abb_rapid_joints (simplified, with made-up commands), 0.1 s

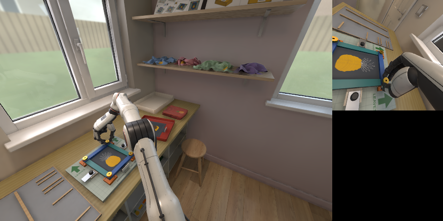R joints 16 48 51 6 102 -130, 744 -56 866, 0 1 -100, 22 98 1, 16, tips 22 47 176, 33 85 177, 8 84 178, -14 57 90, -30 56 81. Torso joints 359. Base. Camera 9 94 1452, 64 -59 -49, -68 -73 0
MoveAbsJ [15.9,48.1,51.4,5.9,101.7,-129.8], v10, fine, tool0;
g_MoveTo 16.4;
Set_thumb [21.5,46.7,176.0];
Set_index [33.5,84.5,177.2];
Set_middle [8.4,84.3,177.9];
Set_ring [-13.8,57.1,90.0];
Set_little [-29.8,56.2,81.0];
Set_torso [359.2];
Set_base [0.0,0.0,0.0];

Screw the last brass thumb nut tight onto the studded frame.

MoveAbsJ [15.9,48.1,51.4,6.0,101.6,-129.7], v10, fine, tool0;
g_MoveTo 1.6;
Set_thumb [22.2,58.9,172.7];
Set_index [32.4,80.3,175.7];
Set_middle [8.1,78.9,175.6];
Set_ring [-13.8,57.1,86.9];
Set_little [-29.2,57.1,77.9];
Set_base [0.0,0.1,0.0];
